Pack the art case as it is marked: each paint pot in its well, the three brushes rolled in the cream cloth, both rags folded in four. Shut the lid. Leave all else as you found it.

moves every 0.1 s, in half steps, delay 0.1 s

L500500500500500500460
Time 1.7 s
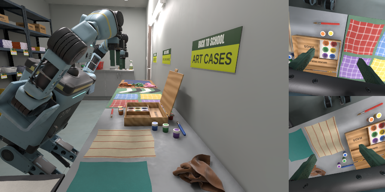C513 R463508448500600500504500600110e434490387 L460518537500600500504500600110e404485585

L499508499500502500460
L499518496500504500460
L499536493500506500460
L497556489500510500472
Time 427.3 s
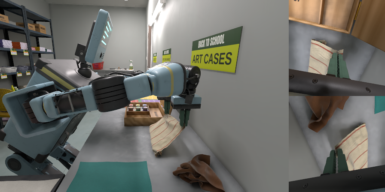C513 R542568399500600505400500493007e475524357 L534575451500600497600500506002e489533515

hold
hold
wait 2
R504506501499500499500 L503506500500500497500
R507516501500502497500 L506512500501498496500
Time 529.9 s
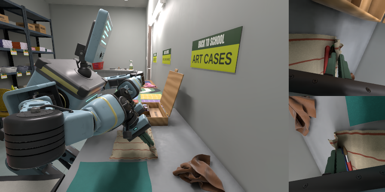C513 R508590395561578510422562496002e446538318 L505590437565576497576436503008e489533512

R497502500500500497500 L497502500500500497500
hold
hold
hold
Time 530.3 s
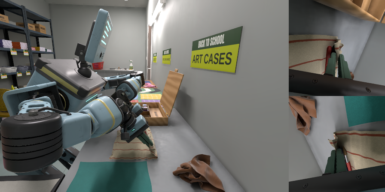C513 R507590395564576510424564496002e445539318 L504590437567574497574433502008e489533511

R499500501 L499502499
R497502500 L496502499
R494502500 L493504499
R492504500 L492506500
R493504501 L493504501
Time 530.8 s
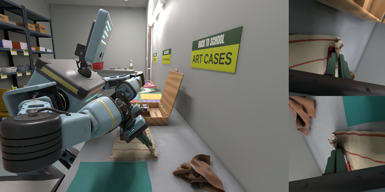C513 R507590395564576510424564496002e445539318 L503591437567574497574433502008e489533510

R496502501 L494502500
hold
hold
hold
R500500500501500501516 L500500500500500500514
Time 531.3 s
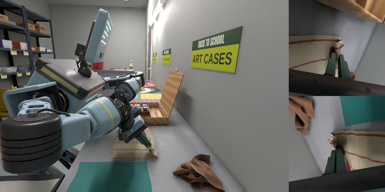C513 R506591395564576510424564496002e445539318 L502591437567574497574433502008e489534510

hold
hold
hold
hold
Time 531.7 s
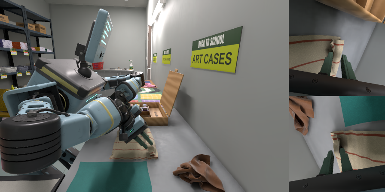C513 R506591395563577510423564497018e444539318 L502591437567574497574433502022e489534510

hold
R493498499499500504500 L494500500499500504500
R487498499499498510500 L487500499500498508500e500494500
R479496499499498516500 L479498499500498514500
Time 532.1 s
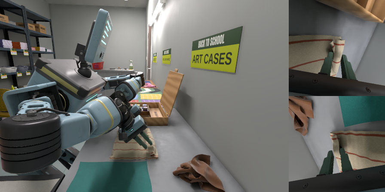C513 R505591395562578510422562496018e444539318 L501591437565576497576435503022e489534510

R475496497499500518500 L475496497499498516500
R479496499500500517500 L477498500500498514500
R484498499500500514500 L483498500500498511500
hold
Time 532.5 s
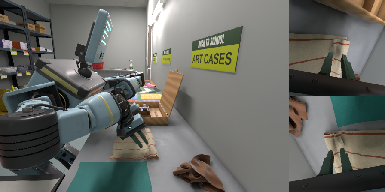C513 R500590395551585510415552495018e444537317 L496591437557582498582443504022e489533510

R497500500
hold
hold
R494500500499500504511 L494500500500500503507
R487498499499500510500 L489498500500500508500
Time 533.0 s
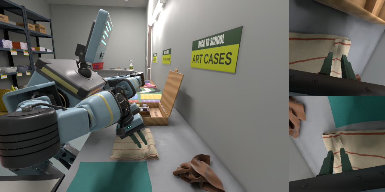C513 R499590394550586510414550495018e444537317 L496590436556583498583444504022e489534510

R479496499500500517500 L479498502500500517500
R469498498500500523500e496486499 L473496502497500523500
R465498496499498527500e497484500 L469496500497498525500
R462496496499498527500e499490501 L465496502499498527500
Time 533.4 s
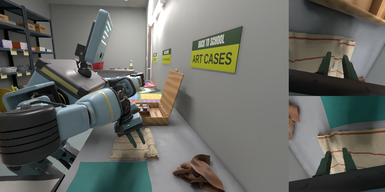C513 R495589394539592509408540495029e444535318 L491590437546589497589454505029e489535511

R459496496499500527500e500488503 L465496502500500528500
R459500496497500528500e504492504 L465498502500500528500
R456504496497500528500e501498499 L459502502497498528500
R449510495499500527500e497504497 L453510502497498528500
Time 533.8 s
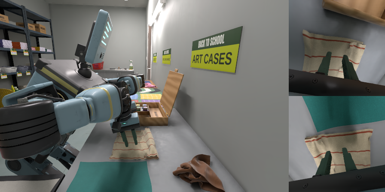C513 R486589393519598508402520494029e444532318 L484589437526596497596474506029e490537513

R448514494499500524500e494502497 L451514502499500527500
R449516495499500521500 L451516502499500524500e501520501
R460514498499500516500 L462514502499500518500
R475510497499500510500 L476510502499500513500
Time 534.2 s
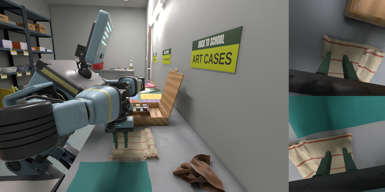C513 R474591392501600507400501494029e443533317 L473592437507600495600494507029e490542514

R489506497 L487506502
hold
hold
hold
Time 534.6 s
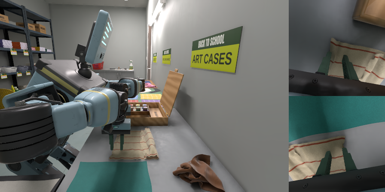C513 R471593391496600506400497494029e442534317 L469593437501600495600499507029e490544514

R499508504 L500508500
R499516507500500497500 L500516500501498501500
R499522507501498496500 L500522500
R497522506501498496500 L499522499
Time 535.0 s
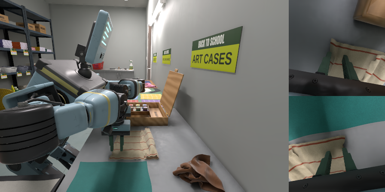C513 R471595392498600507400498493029e443534317 L470595437500600495600500508029e490545514

R499518504 L499518499
R499510501 L500512500
R500504500 L501506501500498500500
hold
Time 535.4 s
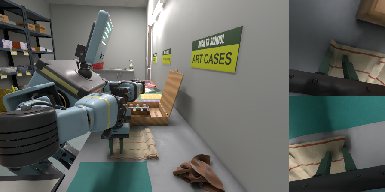C513 R470598393499600507400500493029e443536317 L469599437500600495600500508029e490548514

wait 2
R500502500
R500504500 L500502500
R500506500 L500504500
R500506500 L500506500
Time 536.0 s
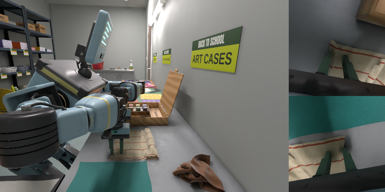C513 R471599393499600507400500493029e443536317 L469599437500600495600500508029e490548514

R500506500500500500493 L500506500500500500493
R500506500 L500506500
hold
hold
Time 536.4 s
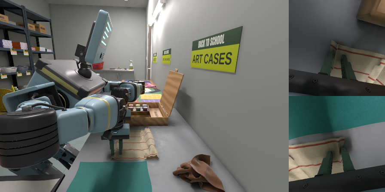C513 R470599393499600507400500493022e443537317 L469600437500600495600500509022e490548514

hold
hold
R500506500500500500493 L500506500500500500493
hold
hold
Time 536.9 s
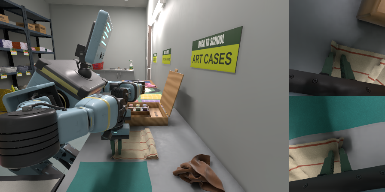C513 R470599393499600507400500493016e444537317 L469600437500600495600500509015e490548514

hold
R500504500
hold
R501506501
L501504499
hold
hold
L500506500
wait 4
R500504500
hold
R500506500
hold
L501504501
hold
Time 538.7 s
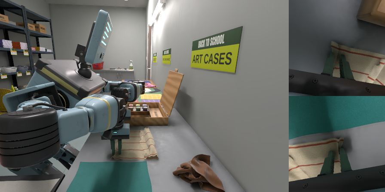C513 R470599393499600507400500493015e444537317 L469600437500600495600500509015e490548514

L501506499
hold
hold
hold
hold
hold
hold
hold
hold
hold
hold
hold
L500504500
hold
L500506500
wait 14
R500506500501502501492 L500504500500500500492
R500506500501502501492 L500506500500500500492
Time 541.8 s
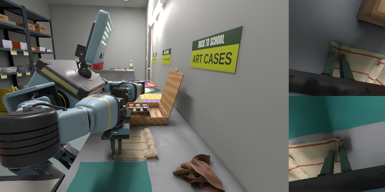C513 R470599393499600507400500493015e444537317 L469600437500600495600500509015e490548514

R500506500500500500494
L503506500500500500495
hold
R500506500500500500495
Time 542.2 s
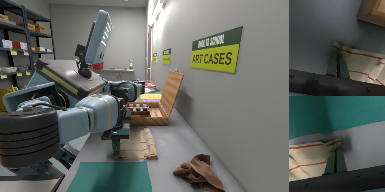C513 R470599393499600507400500493003e444537317 L469600437500600495600500508002e490548514

hold
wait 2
R500506500501500501500
hold
hold
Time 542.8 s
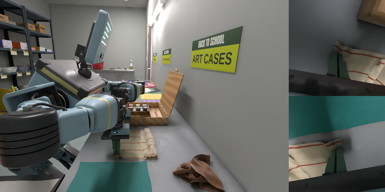C513 R470599393499600507400500493002e444537317 L469600437500600495600500508002e490548514

R501498499 L503498500500502500500
R504488499 L504488501
R507472499 L507474501499502499500
R508460500 L509464503
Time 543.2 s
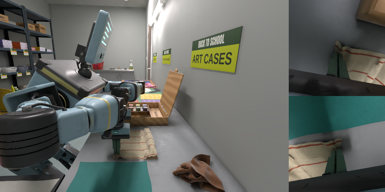C513 R471598393499600507400499493002e443536317 L470598437500600495600500508002e490548514

R514454500 L511458503500502500500
R518454501 L516458501
R521456501500500500500 L518460501
R525456500e504476507 L521460501
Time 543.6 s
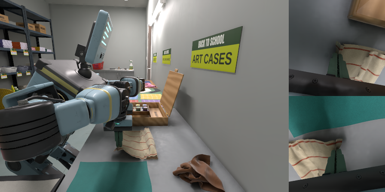C513 R474589393499600507400499493002e444533318 L472590438501600494600500506002e490543515

R527456501 L524460501
R527458501 L525462503
R530462501 L528464503
R535464501 L531468502
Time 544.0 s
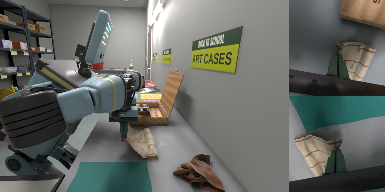C513 R480579393499600507400499493002e446528320 L478581438500600494600500506002e490539516

R538468501 L534470502
R541472501 L538474504
R541474501 L540476502e497482506
R542476502 L540478502
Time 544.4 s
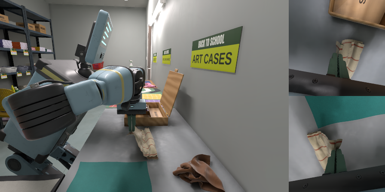C513 R488572394499600508400499493002e449526324 L485574439500600494600500506002e490536517

R545480502 L541482504
R547486501e517486520 L542486502
R547490501e517488520 L542490502
R544492501 L540492502
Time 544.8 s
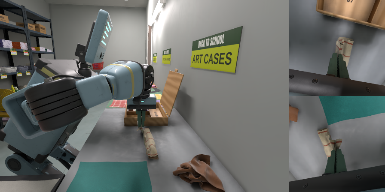C513 R498567395499600508400499493002e454523328 L495570439500600494600500506002e489533517

R535494501 L531494502
R523496500 L518496501
L508498500
R501500499
